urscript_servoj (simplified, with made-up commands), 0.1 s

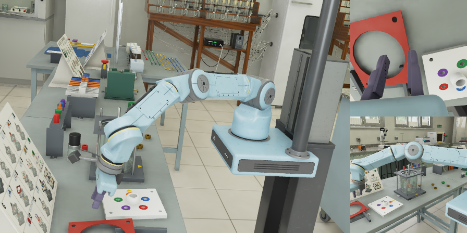R joints -36 77 24 37 -63 72 -146, 648 472 870, 30 -5 -95, 6 -100 7, 31. Torso joints 565. Base. Camera 664 1474 1421, -19 -94 -29, -98 16 12
servoj([-0.6206, 1.3372, 0.4205, 0.6531, -1.0925, 1.2571, -2.5467])
rq_move(146)
set_torso([0.565])
set_base([0.000, 0.000, 0.0000])

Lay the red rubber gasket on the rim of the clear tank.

servoj([-0.6042, 1.3149, 0.4224, 0.7862, -1.0914, 1.1477, -2.4308])
